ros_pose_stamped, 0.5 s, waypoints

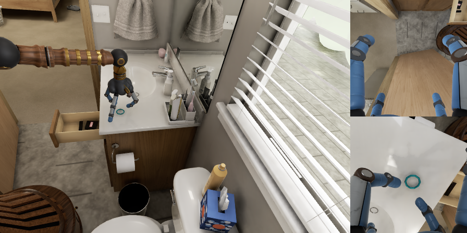R 688 -179 181, 0 -1 -100, -34 94 0, 53, tips 0 -36 167, 146 0 158, 0 37 167, -146 0 158. L 705 575 738, 0 0 -100, 0 -100 0, 195, tips 0 110 179, 110 0 179, 0 -110 179, -110 0 179. Camera 63 -784 909, 68 30 -67, 51 -85 13
right_pose: {position: {x: 0.6876, y: -0.1788, z: 0.1810}, orientation: {x: 0.172, y: -0.985, z: 0.003, w: 0.002}}
right_gripper: {position: 0.0531}
right_thumb: {thumb_x: 0.0000, thumb_y: -0.0362, thumb_z: 0.1670}
right_index: {index_x: 0.1456, index_y: 0.0000, index_z: 0.1576}
right_middle: {middle_x: -0.0003, middle_y: 0.0366, middle_z: 0.1668}
right_ring: {ring_x: -0.1460, ring_y: 0.0001, ring_z: 0.1576}
left_pose: {position: {x: 0.7047, y: 0.5753, z: 0.7383}, orientation: {x: 1.000, y: 0.000, z: -0.001, w: 0.001}}
left_gripper: {position: 0.1954}
left_thumb: {thumb_x: 0.0000, thumb_y: 0.1097, thumb_z: 0.1789}
left_index: {index_x: 0.1097, index_y: 0.0000, index_z: 0.1788}
left_middle: {middle_x: 0.0000, middle_y: -0.1098, middle_z: 0.1788}
left_ring: {ring_x: -0.1098, ring_y: 0.0000, ring_z: 0.1788}

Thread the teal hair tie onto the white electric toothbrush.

right_pose: {position: {x: 0.6729, y: -0.1767, z: 0.1618}, orientation: {x: 0.171, y: -0.985, z: 0.000, w: 0.000}}
right_gripper: {position: 0.0538}
right_thumb: {thumb_x: 0.0000, thumb_y: -0.0360, thumb_z: 0.1669}
right_index: {index_x: 0.1459, index_y: 0.0000, index_z: 0.1573}
right_middle: {middle_x: -0.0003, middle_y: 0.0369, middle_z: 0.1669}
right_ring: {ring_x: -0.1463, ring_y: 0.0001, ring_z: 0.1574}
left_pose: {position: {x: 0.7039, y: 0.5759, z: 0.7384}, orientation: {x: 1.000, y: 0.000, z: -0.001, w: 0.001}}
